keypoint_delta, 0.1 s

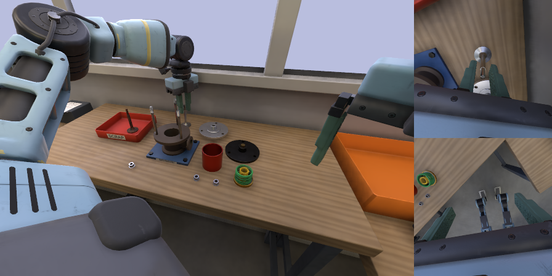R 196 151 128, 0 100 0, 70 0 -71, 110. L -87 283 589, 0 100 0, 71 0 70, 24. Camera 358, 0 58 81, 100 0 0

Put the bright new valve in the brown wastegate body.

R500500500 L500507500500500500500500500
